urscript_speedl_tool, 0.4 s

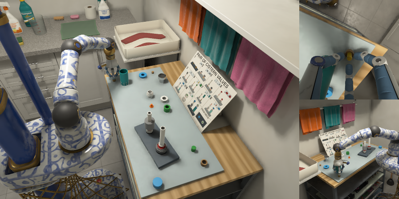R -250 918 1183, 1 100 0, -21 1 98, 26, tips 0 -21 147, 18 10 146, -18 11 146. Base. Camera 1815, 0 70 72, 100 0 0

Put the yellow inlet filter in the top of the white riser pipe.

speedl(in_tool([0.000, 0.002, 0.025, 0.00, 0.00, 0.00]), a=5)
rq_move(207)
set_thumb([0.000, 0.000, 0.000])
set_index([0.000, 0.000, 0.000])
set_middle([0.000, 0.000, 0.000])
set_base([0.000, 0.000, 0.000])
